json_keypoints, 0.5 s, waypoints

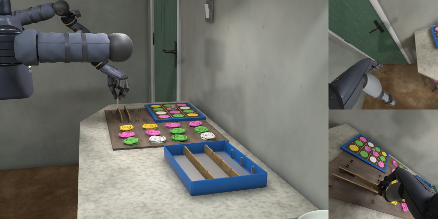R 454 55 113, 0 -1 -100, 96 -26 0, 0, tips 15 38 124, 24 52 126, 6 53 124, -10 42 57, -22 42 51. L 380 480 265, 0 0 -100, -88 -48 0, 96, tips 15 12 123, 21 -106 124, 4 -106 125, -13 -107 122, -28 -104 102. Base. Camera 148 -1454 436, 31 92 -24, 95 -32 0
{"right": {"points": [453.8, 55.4, 232.9, 444.5, 57.4, 112.8, 463.8, 52.1, 112.9], "thumb": [14.8, 38.5, 124.3], "index": [24.0, 51.7, 126.0], "middle": [6.2, 53.2, 124.5], "ring": [-10.3, 41.9, 56.7], "little": [-21.7, 41.6, 51.3]}, "left": {"points": [380.4, 480.1, 384.8, 329.2, 451.8, 265.0, 431.1, 507.4, 264.6], "thumb": [15.1, 12.0, 123.1], "index": [21.1, -105.7, 124.2], "middle": [4.0, -106.2, 125.3], "ring": [-12.5, -106.9, 121.5], "little": [-28.1, -104.4, 102.2]}, "base": [0.0, 0.0, 0.000]}

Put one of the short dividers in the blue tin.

{"right": {"points": [482.0, -63.7, 237.1, 472.7, -60.4, 117.1, 490.0, -70.5, 117.2], "thumb": [17.1, 55.6, 117.9], "index": [21.1, 41.5, 122.0], "middle": [5.2, 46.9, 121.6], "ring": [-10.2, 42.8, 55.8], "little": [-21.0, 40.8, 51.9]}, "left": {"points": [380.1, 479.8, 385.4, 329.0, 452.0, 265.5, 430.7, 507.7, 265.3]}}
